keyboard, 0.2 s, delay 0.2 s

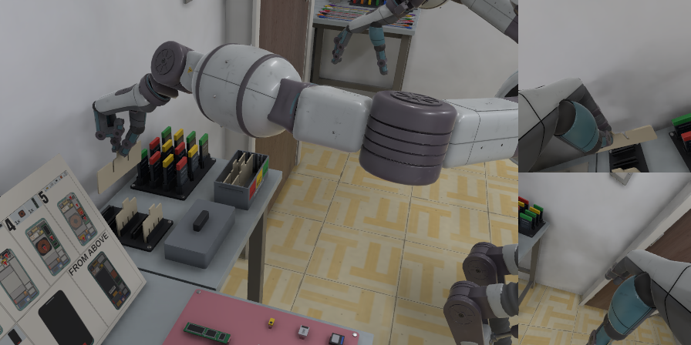R 298 498 1384, 0 100 0, -83 0 55, 119, tips 21 -14 152, 30 130 154, 6 130 155. L -279 549 963, -17 98 4, 98 17 -14, 0, tips 21 -45 154, 26 -63 154, 9 -56 79. Base. Camera 738, 2 53 85, 100 -4 0

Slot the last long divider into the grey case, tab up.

L> d42 w19 l1
